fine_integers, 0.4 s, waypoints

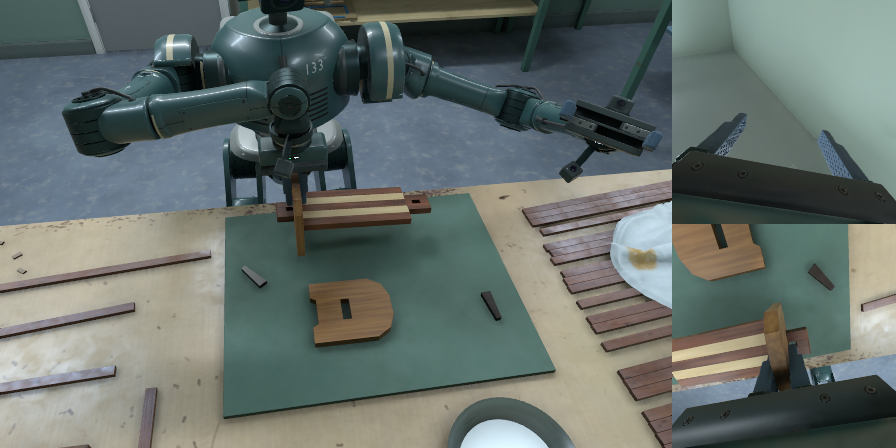R 369 -3 124, 1 -1 -100, 1 -100 1, 14. L 534 412 353, 62 -56 55, 69 72 -4, 100. Base. Camera 1035 -25 735, -69 10 -72, 14 99 0
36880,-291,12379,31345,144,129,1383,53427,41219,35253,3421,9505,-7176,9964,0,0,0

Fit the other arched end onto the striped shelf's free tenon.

36865,-280,12503,31421,142,130,0,56474,31794,27904,8263,9344,-5471,9964,0,2,1
